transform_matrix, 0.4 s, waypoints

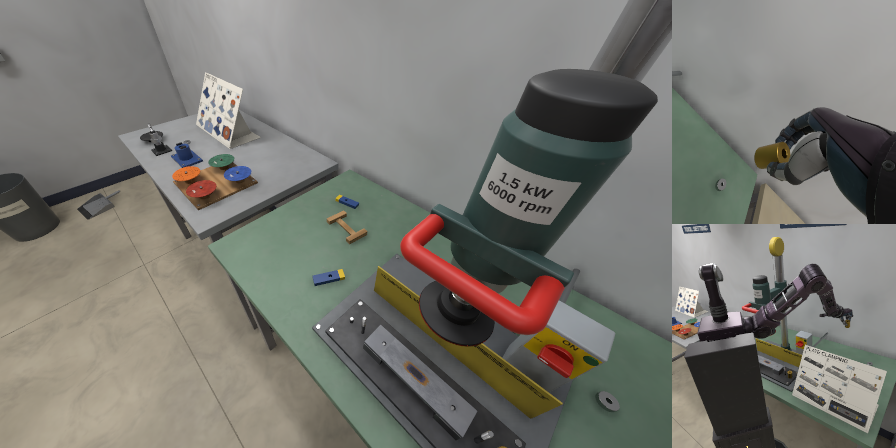R 155 -663 338, -3 -44 -90, 61 -72 34, 23, tips 13 21 104, 19 57 105, 5 57 105, -9 36 47, -18 35 43. Base. Camera 130 -13 669, 72 -5 -69, -8 -100 0
matrix: 0.793 0.609 -0.027 0.155 0.536 -0.718 -0.444 -0.663 -0.290 0.337 -0.896 0.338; gripper: 0.023; thumb: 0.013 0.021 0.104; index: 0.019 0.057 0.105; middle: 0.005 0.057 0.105; ring: -0.009 0.036 0.047; little: -0.018 0.035 0.043
base: 0.000 0.000 0.000

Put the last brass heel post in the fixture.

matrix: 0.793 0.609 -0.028 0.156 0.535 -0.718 -0.445 -0.662 -0.291 0.338 -0.895 0.339; gripper: 0.008; thumb: 0.014 0.039 0.099; index: 0.018 0.047 0.102; middle: 0.005 0.050 0.102; ring: -0.009 0.035 0.047
base: 0.047 0.095 -0.128
